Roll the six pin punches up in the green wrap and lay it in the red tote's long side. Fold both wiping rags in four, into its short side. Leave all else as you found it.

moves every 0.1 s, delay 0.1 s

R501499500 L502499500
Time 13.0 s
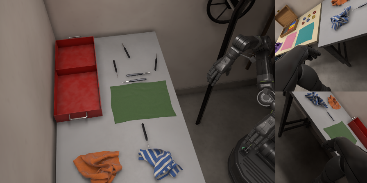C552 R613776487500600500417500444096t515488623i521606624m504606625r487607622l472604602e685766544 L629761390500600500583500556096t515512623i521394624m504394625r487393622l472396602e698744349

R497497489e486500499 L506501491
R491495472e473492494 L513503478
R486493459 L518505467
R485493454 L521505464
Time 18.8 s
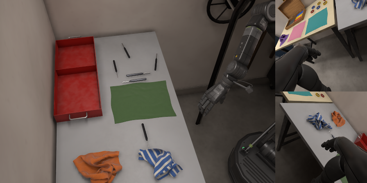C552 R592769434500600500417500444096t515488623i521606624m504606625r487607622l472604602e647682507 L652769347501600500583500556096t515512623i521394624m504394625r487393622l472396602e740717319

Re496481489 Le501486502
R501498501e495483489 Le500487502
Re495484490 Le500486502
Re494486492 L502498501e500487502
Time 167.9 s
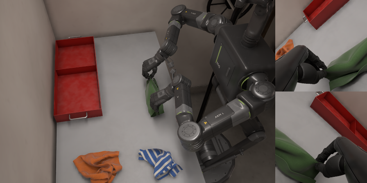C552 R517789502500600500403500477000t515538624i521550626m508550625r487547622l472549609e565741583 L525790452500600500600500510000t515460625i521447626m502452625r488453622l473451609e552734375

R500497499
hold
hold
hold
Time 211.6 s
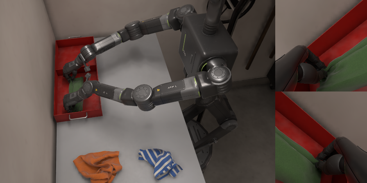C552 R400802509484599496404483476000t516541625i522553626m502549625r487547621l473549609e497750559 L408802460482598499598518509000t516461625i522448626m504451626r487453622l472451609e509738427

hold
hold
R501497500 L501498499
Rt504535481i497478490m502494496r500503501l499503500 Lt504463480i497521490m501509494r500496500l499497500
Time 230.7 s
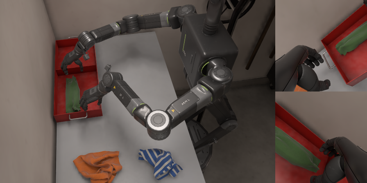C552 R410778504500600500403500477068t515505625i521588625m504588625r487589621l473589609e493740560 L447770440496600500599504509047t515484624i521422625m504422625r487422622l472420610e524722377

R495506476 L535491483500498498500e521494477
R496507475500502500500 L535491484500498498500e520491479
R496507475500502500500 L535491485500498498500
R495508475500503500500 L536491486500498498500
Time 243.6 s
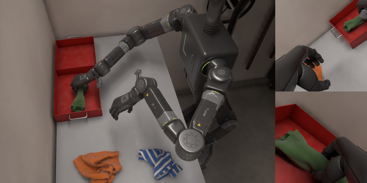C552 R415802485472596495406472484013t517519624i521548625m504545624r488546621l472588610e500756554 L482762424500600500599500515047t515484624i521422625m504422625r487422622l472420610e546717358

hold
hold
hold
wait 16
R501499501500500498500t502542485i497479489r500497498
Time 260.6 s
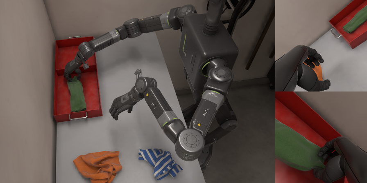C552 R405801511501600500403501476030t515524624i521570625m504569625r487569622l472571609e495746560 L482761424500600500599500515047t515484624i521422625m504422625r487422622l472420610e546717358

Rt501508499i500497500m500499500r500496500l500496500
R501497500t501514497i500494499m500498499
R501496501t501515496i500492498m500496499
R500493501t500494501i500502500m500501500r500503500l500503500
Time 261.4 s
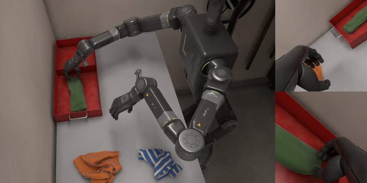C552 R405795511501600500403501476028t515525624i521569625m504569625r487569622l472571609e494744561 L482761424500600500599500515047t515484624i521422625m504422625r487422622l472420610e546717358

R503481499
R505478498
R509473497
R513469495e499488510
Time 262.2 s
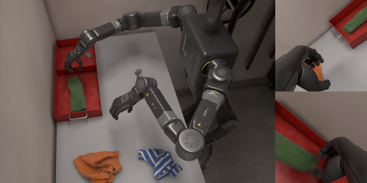C552 R415775505500600500403500476029t515525625i521569625m504569625r487569622l472571609e494737567 L482761424500600500599500515047t515484624i521422625m504422625r487422622l472420610e546717358

R534482468500498500500
R535484465500497500500
R535485465
R535485465500498499500
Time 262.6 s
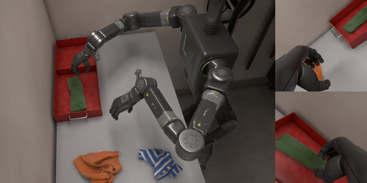C552 R428769491500600500404500474029t515525625i521569625m504569625r487569622l472571609e493738564 L482761424500600500599500515047t515484624i521422625m504422625r487422622l472420610e546717358

R534485466500498499500e494495484
R533486469
R522490480500499500500
hold
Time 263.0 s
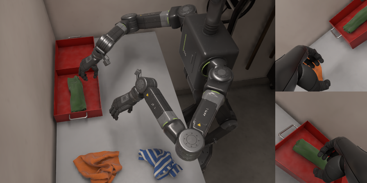C552 R440764479500600500404500472029t515525625i521569625m504569625r487569622l472571609e491736558 L482761424500600500599500515047t515484624i521422625m504422625r487422622l472420610e546717358

hold
hold
hold
L503509491499496505500t500496500i500502500m500503500r500503500l500501500
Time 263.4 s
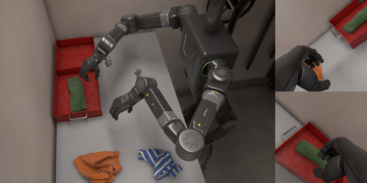C552 R440764479500600500404500471029t515525625i521569625m504569625r487569622l472571609e491736558 L482761424500600500599500515047t515484624i521422625m504422625r487422622l472420610e546717358

L505520480497493510500t500495500i500505500m500505500r500505500l500504500
L507527474496491513500
L507526474496491514500t500499500i500500501m501500500l500504500
L507526476496491514500t501490499i500503500m500502500
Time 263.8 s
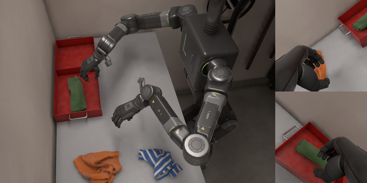C552 R440764479500600500404500471029t515525625i521569625m504569625r487569622l472571609e491736558 L483771415484599495595517525038t515479624i521426625m504427625r487427622l472424610e555723354

L506527477496491513500t500499500i500502500m500501500
L505526480496491512500t500494499i500505499m500503500e513513498
L505525483496492511500t499504500i501500500m500500501
L505525485495492511500i500499500m500499500
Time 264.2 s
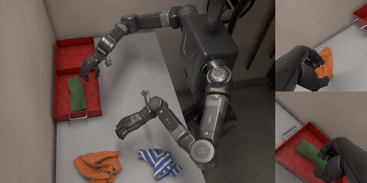C552 R440764479500600500404500471029t515525625i521569625m504569625r487569622l472571609e491737558 L484782406469594488587534535031t515475624i521429625m504428625r487427622l472425610e561729353

L505526487495493510500m500499500
L504526488495493510500
L504524489495493509500
L503515494497495506500
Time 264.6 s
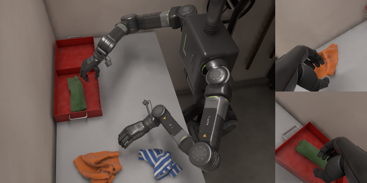C552 R440764479500600500404500471029t515525625i521569625m504569625r487569622l472571609e491736557 L485792400458588478578548541036t515478624i521427625m504427625r487427622l472425610e562737355

L501505498
L500499500
hold
hold
hold
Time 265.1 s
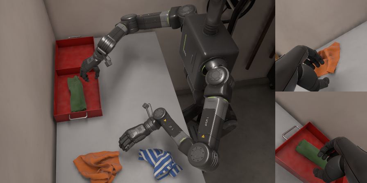C552 R440764479500600500404500471029t515525625i521569625m504569625r487569622l472571609e491736557 L485794399456587477576549542036t515478624i521427625m504427625r487427622l472425610e562738355

hold
L500499503
hold
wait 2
L486498496502504494500t500505500i500496500m500496500r500496500l500496500
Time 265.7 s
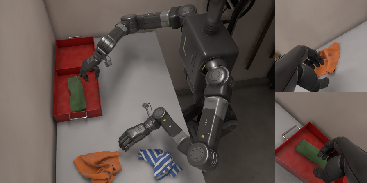C552 R440764479500600500404500471029t515525625i521569625m504569625r487569622l472571609e491736557 L485794399456587477576549542036t515478624i521427625m504427625r487427622l472425610e562738356

L471498491505508488500e495480495
L462497487507509486500e492476495
L463498488507509485500
L464499488507509485500
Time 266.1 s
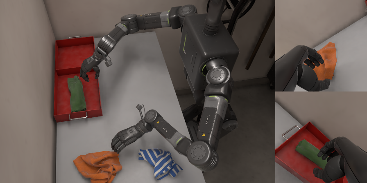C552 R440764479500600500404500471029t515525625i521569625m504569625r487569622l472571609e491737557 L474794396469594486587534537044t515483624i521424625m504423625r487423622l472421610e558731354

L467501490506508486500
L471505491505507488500
L476509493504506489500
L482512494503505491500
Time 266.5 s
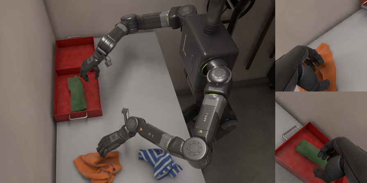C552 R440764479500600500404500471029t515525625i521569625m504569625r487569622l472571609e491737557 L461796392487599496595514528045t514483624i521423625m504423625r487423622l472421610e551727357

L488513496503503493500
L494513499
L497512500500500498500e492502505
L500512501e494503504
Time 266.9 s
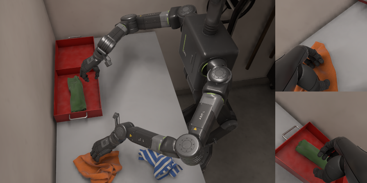C552 R440764479500600500404500471029t515525625i521569625m504569625r487569622l472571609e491737558 L457802391496600500597504525045t514483624i521423625m504423625r487423622l472421610e547728359

L500511500500500500500e496503503
L501508501
hold
hold
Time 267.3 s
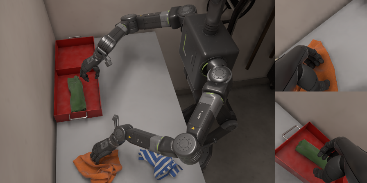C552 R440763479500600500404500471029t515525625i521569625m504569625r487569622l472571609e491736558 L456805391496600500597504525045t514483624i521423625m504423625r487423622l472421610e546729360

Lt502499501
hold
L501503500t501494500i500505500m500505500r500505500l501504500
L500504500
Lm500505500r500505500
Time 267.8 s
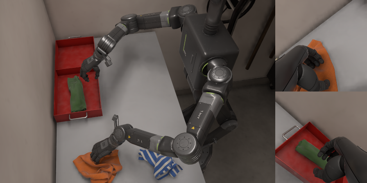C552 R440764479500600500404500471029t515525625i521569625m504569625r487569622l472571609e491737557 L456805391497600500597503525040t514482624i521427625m504427625r487427622l473424610e546729360

L499504499t501495500i500504500m500505500r500505500l500503500
L499504499i500504500m500505500r500505500l500504500
L499504499i500504500m500505500r500506500
Lt501495500i500504500m500505500r500506500l500504500
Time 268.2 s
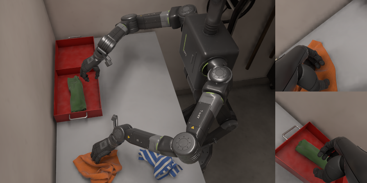C552 R440764479500600500404500471029t515525625i521569625m504569625r487569622l472571609e491737557 L455805391497600500597503525034t514481624i521432625m504433625r487432622l473428610e545729360

L500504499t501494500i500504500m500505500r500506500l500505500
L499504499i500504500m500505500r500506500
Lt501499500i500505500m500505500r500506500l500505500
L499504499i500505500m500505500r500506500l500506500
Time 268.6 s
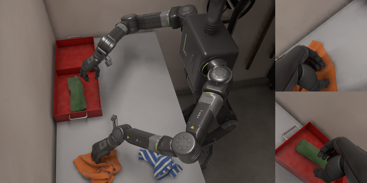C552 R440764479500600500404500471029t515525625i521569625m504569625r487569622l472571609e491737557 L455805391497600500597503525027t514480625i521437625m504439625r487440622l473434610e545729361

Li500505500m500505500r500506500l500506500
L499504499i500505500m500505500r500506500l500506500
Li500505500m500505500r500506500l500506500
L500504500i500505500m500505500r500506499l500506500
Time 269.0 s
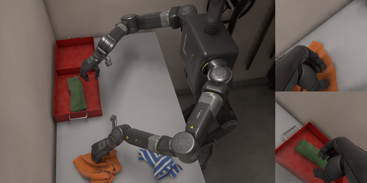C552 R440764479500600500404500471029t515525625i521569625m504569625r487569622l472571609e491737557 L454805390497600500597503525024t514483625i521443625m504445626r487447622l472441610e544729361

L499504500i500505500m500506500r500506499l500506500
Li500505500m500506500l500506499
Li500505500m500506500l500506499
Li500506499
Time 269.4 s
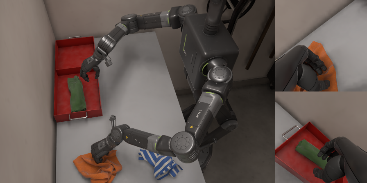C552 R440764479500600500404500471029t515525625i521569625m504569625r487569622l472571609e491737557 L453805390497600500597503525019t514484625i521448626m504452626r487453621l472449609e544729361

Lt502485498m500502498
Lt503468493i499512495m501506496
Lt505455484i498518491m501510494
Lt505460482i497519489m501510494
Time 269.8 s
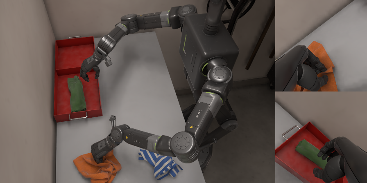C552 R440764479500600500404500471029t515525625i521569625m504569625r487569622l472571609e491737557 L453806390497600500597503525000t515469623i521455624m505455624r487453621l472451609e544729361

hold
L502502500t505464483i497520489m501510494
Lt505464482
Lt505464482
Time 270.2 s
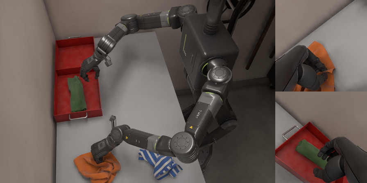C552 R440764479500600500404500471029t515525625i521569625m504569625r487569622l472571609e491736557 L453806390496600500597504525000t515467623i521454624m504455624r487453621l472451609e544729361

Lt505463481
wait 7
R502499501500500502500 L502496500
R503498502499500503500 L502489500
R504497502498500504500 L502483500
R505496502498500505500 L502481501500500501500
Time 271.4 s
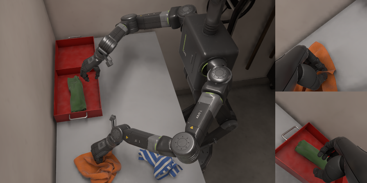C552 R440763479497600499404497472029t515525625i521569625m504569625r487569622l472571609e491737559 L453803390496600500597504525000t515466623i521454624m504455624r487453621l472451609e545728360

R506497502498500505500 L502482502t505463482
R507497502498500504500 L502481502499500501500
R507497503495500505500 L502476502499502503500
R508496503492500507500 L502471503499503505500
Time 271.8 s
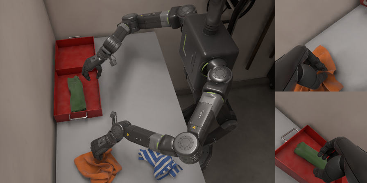C552 R442762479490599495405489472029t515525625i521569625m504569625r487569622l472571609e493739562 L454795390494600499597506524000t515465623i521453625m504455624r487453621l472451609e547725359

R509497504489499509500 L504463504499504507500t505464481
R510496504487499510500 L504457506498506509500e514484491
R511496504486500511500 L505455505498506509500
R512496503486500511500 L504454505499506509500
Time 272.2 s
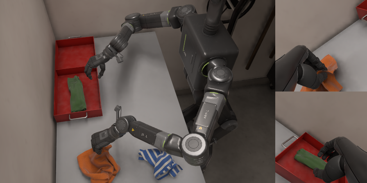C552 R445761480476595478408471475029t515525625i521569625m504569625r487569622l472571609e498745571 L455779392482598498597518517000t515465623i521453625m504455624r487453621l472451609e553719355

R513496502486500510500 L504455505499506508500
R513496502486500510500 L504454505498506509500
R514497501486500511500e519516516 L505455506498506509500
R515498500486499510500 L505455508499506509500
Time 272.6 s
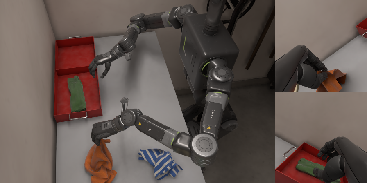C552 R450759479463584461414453482029t515525625i521569625m504569625r487569622l472571609e506752577 L456761393470595498595530509000t515465623i521453625m504455624r487453621l472451609e559715352

R514497500486499506500 L505457511500506509500
R513497500486499501500 L506457513500506510500
R512498500486499498500 L506458515500507510500e512490496
R512499499485498498500 L506458517501507511500
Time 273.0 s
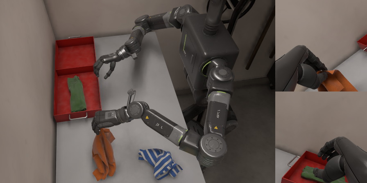C552 R455758478460574445416447490029t515525625i521569625m504569625r487569622l472571609e513757581 L457744398458591501591542500000t515465623i521453625m504455624r487453621l472451609e564712350

R512498499485498498500 L506459517501507510500
R513499498485498498500 L507458518501507510500
R513499498486499498500 L507459518501507510500
R513500497486499498500 L506460517501507511500
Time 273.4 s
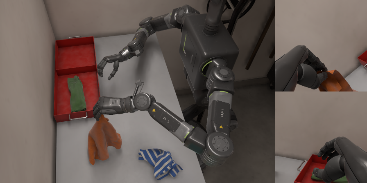C552 R460757476463562431415448499029t515525625i521569625m504569625r487569622l472571609e520763583 L460727405446584507583555493000t515465623i521453625m504455624r487453621l472451609e567709350

R514499497485499498500 L506459517501507511500
R514499497485498498500 L506459517501507510500
R513499497486498498500e521516498 L506459517501507510500e502491500
R512500497487499498500e520515497 L505461517501506510500
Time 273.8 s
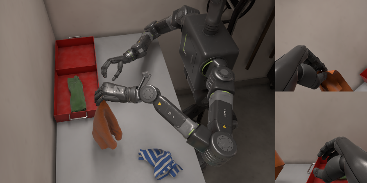C552 R466756474466547419413451507029t515525625i521569625m504569625r487569622l472571609e529770582 L462710412435575514573566486000t515465623i521453625m504455624r487453621l472451609e568707350

R508500498491499499500 L503475511500504507500
L502490505
R500499501499500500500
hold
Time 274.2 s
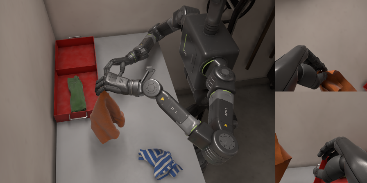C552 R468756473467541415413452510029t515525625i521569625m504569625r487569622l472571609e532773582 L463704415431571517569571484000t515465623i521453625m504455624r487453621l472451609e568706350

hold
hold
L500499501
L499500501
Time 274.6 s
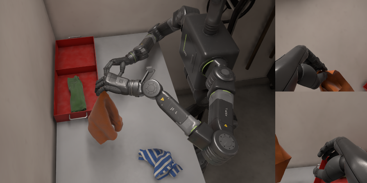C552 R468756474467541415413452511029t515525625i521569625m504569625r487569622l472571609e532773582 L462704415431571517569571484000t515465623i521453625m504455624r487453621l472451609e568706350

hold
hold
hold
hold
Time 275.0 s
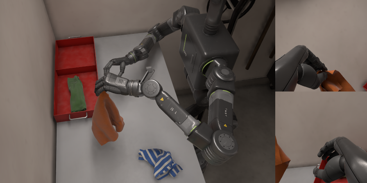C552 R468756473467541415413452511029t515525625i521569625m504569625r487569622l472571609e532773582 L462704415431571517569571484000t515465623i521453625m504455624r487453621l472451609e568706350

hold
hold
hold
hold
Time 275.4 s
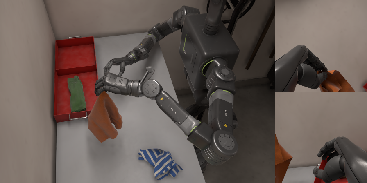C552 R468756473467541415413452511029t515525625i521569625m504569625r487569622l472571609e532773582 L462704415431571517569571484000t515465623i521452625m504455624r487453621l472451609e568706350

hold
hold
hold
hold
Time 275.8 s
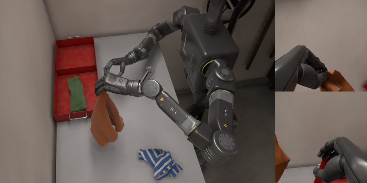C552 R468756473467541415413452511029t515525625i521569625m504569625r487569622l472571609e532773582 L462704415431571517569571484000t515465623i521452625m504455624r487453621l472451609e568706350

hold
hold
hold
hold
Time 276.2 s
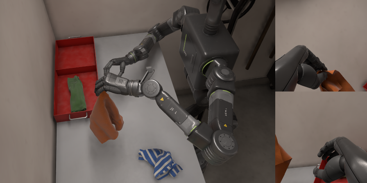C552 R468756473467541415413452511029t515525625i521569625m504569625r487569622l472571609e532773582 L462704415431571517569571484000t515465623i521452625m504455624r487453621l472451609e568706350

hold
hold
hold
Lt505464481
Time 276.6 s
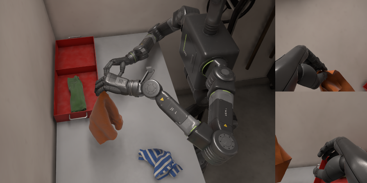C552 R468756473467541415413452511029t515525625i521569625m504569625r487569622l472571609e532773582 L462704415431571517569571484000t515465623i521452625m504455624r487453621l472451609e568706350

hold
hold
hold
hold
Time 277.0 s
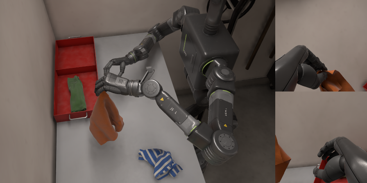C552 R468756473467541415413452511029t515525625i521569625m504569625r487569622l472571609e532773582 L462704415431571517569571484000t515465623i521452625m504455624r487453621l472451609e568706350

hold
hold
hold
hold
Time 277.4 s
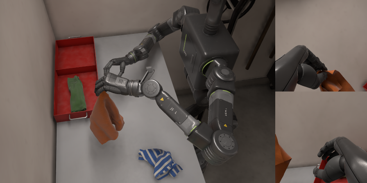C552 R468756473467541415413452511029t515525625i521569625m504569625r487569622l472571609e532773582 L462704415431571517569571484000t515465623i521452625m504455624r487453621l472451609e568706350

hold
hold
hold
hold
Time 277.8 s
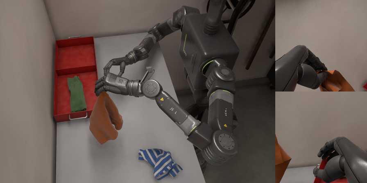C552 R468756473467541415413452511029t515525625i521569625m504569625r487569622l472571609e532773582 L462704415431571517569571484000t515465623i521452625m504455624r487453621l472451609e568706350

hold
hold
hold
hold
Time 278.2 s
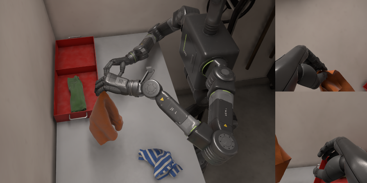C552 R468756473467541415413452511029t515525625i521569625m504569625r487569622l472571609e532773582 L462704415431571517569571484000t515465623i521452625m504455624r487453621l472451609e568706350

hold
hold
hold
hold
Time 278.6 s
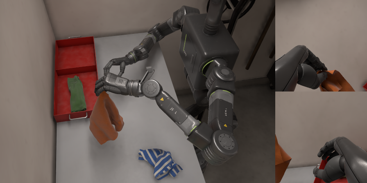C552 R468756473467541415413452511029t515525625i521569625m504569625r487569622l472571609e532773582 L462704415431571517569571484000t515465623i521452625m504455624r487453621l472451609e568706350

hold
hold
R495497490498495495500t500505500i500497501m500496500r500495500l500496500
R490495479495490491500m500495500
